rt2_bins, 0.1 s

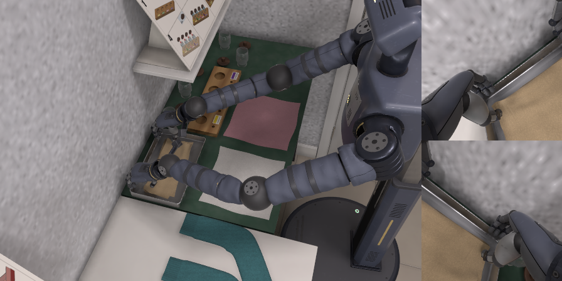R 741 -45 45, 12 -1 -99, 99 -6 13, 40, tips 15 19 125, 21 74 125, 4 74 125, -13 75 122, -27 76 109. L 766 159 45, 12 -2 -99, -98 18 -12, 39, tips 15 -20 125, 21 -74 126, 4 -74 125, -13 -75 121, -27 -77 109. Base. Camera 320 950 1372, 15 -60 -79, -98 -18 -5

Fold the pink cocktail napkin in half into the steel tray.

0 127 128 132 128 128 128 149 128 128 128 128 128 128 128 128 128 128 128 128 128 128 128 127 128 133 128 127 128 150 128 128 128 128 128 128 128 128 128 128 128 128 128 128 128 128 128 128
